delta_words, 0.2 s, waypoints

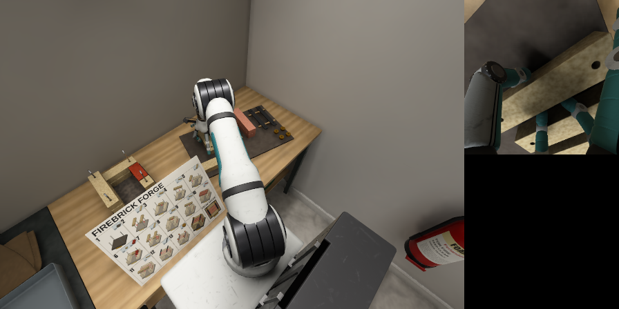R -140 862 772, 0 100 0, 87 0 49, 57, tips 0 -37 147, 113 -37 129, 22 30 146, -21 30 146, -112 -37 129. Base. Camera 900, 0 80 61, 100 0 0

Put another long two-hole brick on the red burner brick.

R right 0 tipaway 0 close 19t500506500i500500500m498497501r502497501l500500500 B500500500
